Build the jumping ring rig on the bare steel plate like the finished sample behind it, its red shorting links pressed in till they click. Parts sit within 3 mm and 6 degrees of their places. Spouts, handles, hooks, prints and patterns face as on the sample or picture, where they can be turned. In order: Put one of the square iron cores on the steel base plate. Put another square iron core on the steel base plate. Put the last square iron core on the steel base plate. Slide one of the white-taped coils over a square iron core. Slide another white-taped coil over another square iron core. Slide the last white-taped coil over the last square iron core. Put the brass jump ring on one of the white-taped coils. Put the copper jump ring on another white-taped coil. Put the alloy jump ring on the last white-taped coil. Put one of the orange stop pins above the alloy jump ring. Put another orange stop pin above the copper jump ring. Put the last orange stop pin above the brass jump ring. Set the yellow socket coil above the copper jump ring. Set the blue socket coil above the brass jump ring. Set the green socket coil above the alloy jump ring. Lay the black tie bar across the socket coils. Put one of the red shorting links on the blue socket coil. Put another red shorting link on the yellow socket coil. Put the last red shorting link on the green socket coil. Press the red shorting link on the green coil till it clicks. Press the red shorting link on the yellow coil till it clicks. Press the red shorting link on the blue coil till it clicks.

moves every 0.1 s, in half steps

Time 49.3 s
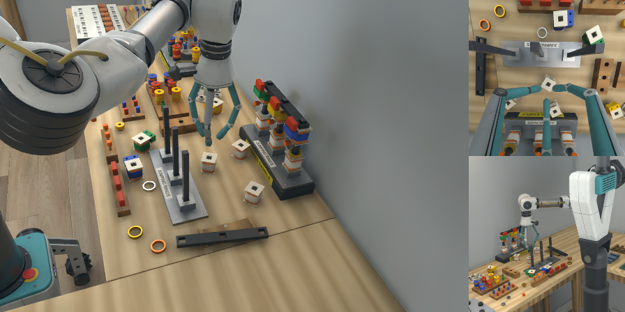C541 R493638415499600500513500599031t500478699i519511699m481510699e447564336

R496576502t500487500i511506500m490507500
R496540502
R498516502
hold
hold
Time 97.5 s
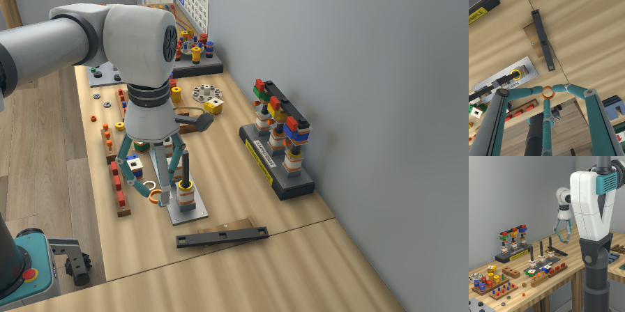C541 R471628366501600500441501420025t500484699i517510699m483510699e429535287

R508432618
R508444624500504500500
R506450628
R506454630
R506460624500502500500
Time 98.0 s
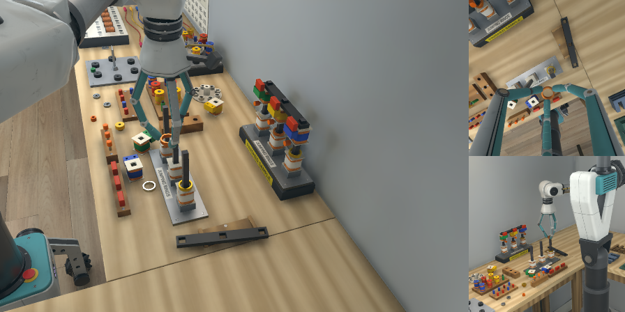C541 R474616392500600500439500421025t500484699i517510699m483510699e443543306

R504486592500504500500
R502514554
R498524520
hold
hold
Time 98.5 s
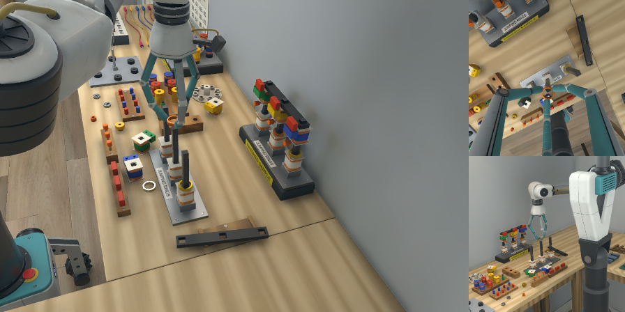C541 R474616404500600500437500422025t500484699i517510699m483510699e447547317

Ri489495497m511494497
hold
hold
hold
R498510502
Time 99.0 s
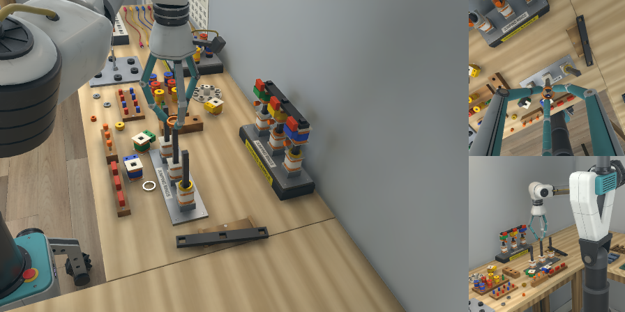C541 R475617404500600500438500422025t500484699i517510699m483510699e447547317

R498524502
R498552500498500502500
R498572500
R498594500
R498602502
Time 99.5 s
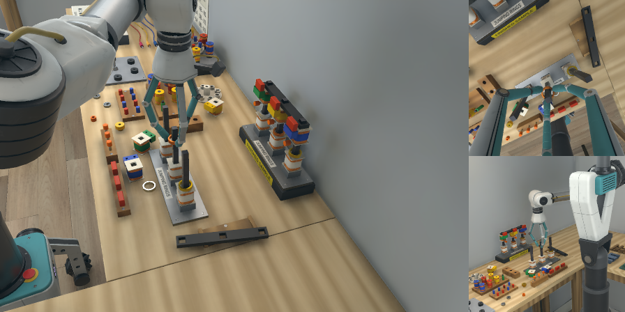C541 R475630404499600499438499422025t500484699i517510699m483510699e446552318

R496594500
R496574500t500505498i491496497m509496497
R498544500t500502499i497499499m503499499
Rt500499500i501500500m499500500
R498502502t500499500i501501500m499500500
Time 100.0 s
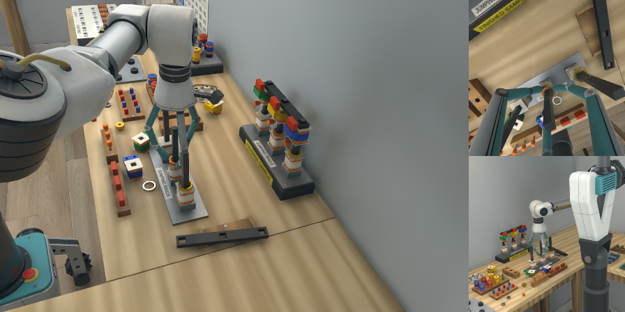C541 R475643404499600499437499422028t500483699i519511699m481511700e444557319

Rt500498500i501501500m498501500
Rt500498500i502501500m498501500
Rt500493500i505502500m496502500
Rt500492500i504502500
Ri502501500
